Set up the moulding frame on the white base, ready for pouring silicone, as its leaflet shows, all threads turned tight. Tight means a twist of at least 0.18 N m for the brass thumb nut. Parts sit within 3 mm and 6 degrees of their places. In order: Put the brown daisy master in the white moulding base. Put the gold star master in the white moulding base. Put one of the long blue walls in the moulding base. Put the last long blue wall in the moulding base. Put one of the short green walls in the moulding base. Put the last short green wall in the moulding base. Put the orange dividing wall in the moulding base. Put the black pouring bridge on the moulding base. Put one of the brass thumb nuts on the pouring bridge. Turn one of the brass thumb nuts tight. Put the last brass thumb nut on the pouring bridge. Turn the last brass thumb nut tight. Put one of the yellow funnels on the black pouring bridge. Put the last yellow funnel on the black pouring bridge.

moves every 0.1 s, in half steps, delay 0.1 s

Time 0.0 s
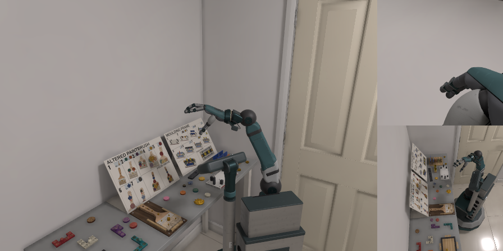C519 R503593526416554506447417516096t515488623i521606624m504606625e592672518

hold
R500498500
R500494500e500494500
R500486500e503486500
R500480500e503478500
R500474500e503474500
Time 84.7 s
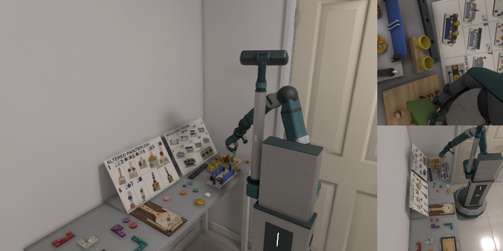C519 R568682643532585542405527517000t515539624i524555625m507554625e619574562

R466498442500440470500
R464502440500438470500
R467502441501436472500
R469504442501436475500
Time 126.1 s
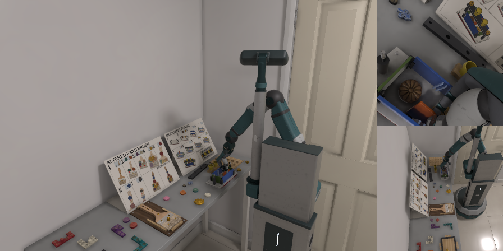C519 R552704611528593475431538562000t515539624i517553626m507543571e604580569

R497492503t501508498m500500497
R496482504
R494474505m500500497
R493472507
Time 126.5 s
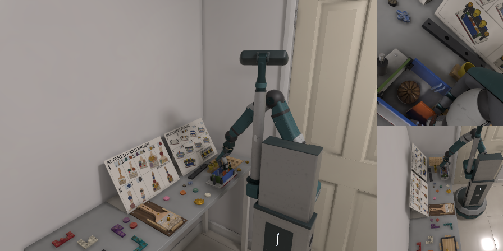C519 R551702611528593475431538562000t515539624i516553625m507544568e605579568

R494462508m500500497
R495452507
R494450505
R496458504m500501498
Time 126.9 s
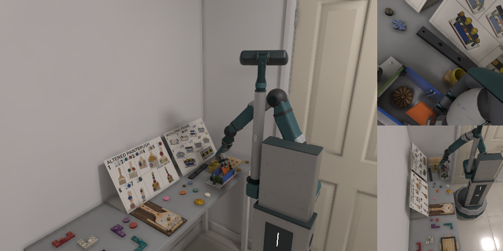C519 R550693613528593475431537562000t515539624i516553625m507544564e609577565

R497474503
hold
hold
hold
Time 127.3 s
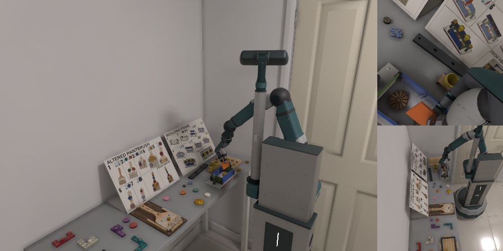C519 R549689613528593475431537562000t515539624i516553625m507545563e610577564

R497502497502486496500
R493502493502470493500
R489502488503454489500
R488502484505440487500
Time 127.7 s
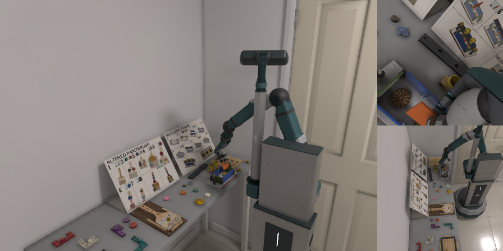C519 R549689613535592481424540551000t515539624i516553625m507545563e608578564

R488502481503436486500
R489504483503434486500
R489504483503434486500
R491504481502434487500
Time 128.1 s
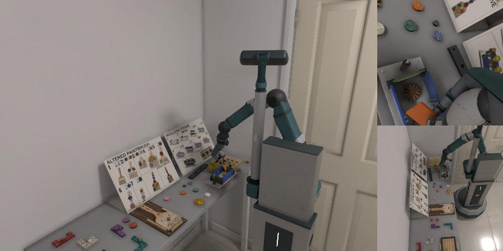C519 R547690610548588505413547512000t515539624i516553625m507545563e604579564

R491502478502434487500
R492504480500434489500
R494504481500434489500
R495502483500436489500
